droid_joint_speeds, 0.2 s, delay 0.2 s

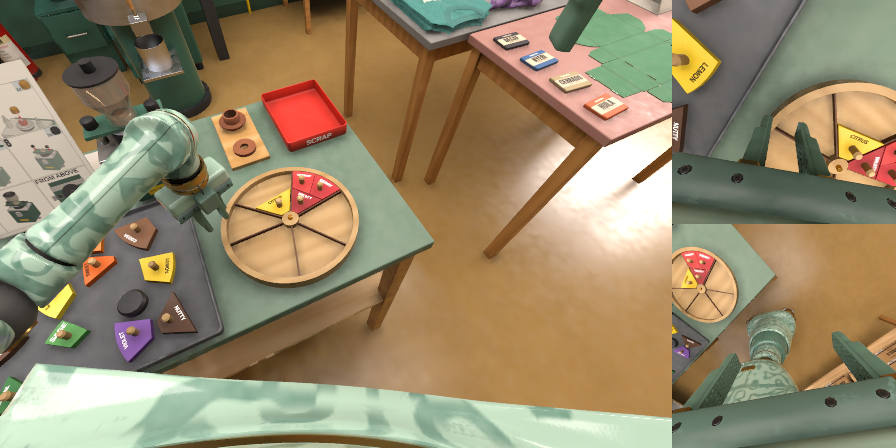R joints 135 46 -92 110 -103 132 -160, 362 -197 1285, 0 0 -100, 0 -100 0, 110. L joints 31 37 -32 104 93 -130 -45, 436 268 878, 2 -1 -100, 79 -61 2, 28. Torso joints 374. Base. Camera 122 5 1396, 53 4 -85, 8 -100 0

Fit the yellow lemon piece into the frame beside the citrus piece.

[-0.01, 0.00, 0.00, 0.00, 0.00, -0.01, 0.00, 0.00, -0.80, 0.53, 0.64, 0.26, -0.04, 0.51, -0.56, 0.74, 0.004, 0.000, 0.000, 0.00]
